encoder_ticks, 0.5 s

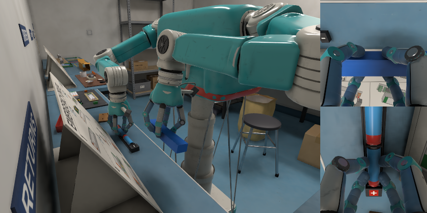R joints 63 24 -73 100 65 -90 130, 371 -44 22, 0 -2 -100, 73 -69 1, 21, tips 0 -16 123, 18 0 123, 0 18 123, -17 0 122. L joints 60 61 -61 138 -109 91 -137, 338 212 133, 17 -2 -98, -70 70 -13, 37, tips 0 25 122, 26 0 122, 0 -26 122, -26 0 122. Torso joints 455. Base. Camera 562 597 373, -46 -81 -36, -87 50 -1
2769,2318,1213,3186,2789,1024,3523,21,0,-16,123,18,0,123,0,18,123,-17,0,122,2735,2747,1353,3623,804,3089,485,37,0,25,122,26,0,122,0,-26,122,-26,0,122,455,0,0,2048

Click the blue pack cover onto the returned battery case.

2772,2317,1214,3184,2792,1020,3523,32,0,-23,123,25,0,123,0,25,123,-23,0,123,2736,2747,1353,3623,804,3089,485,22,0,-2,107,-19,-5,83,1,19,81,19,-5,82,455,0,0,2048
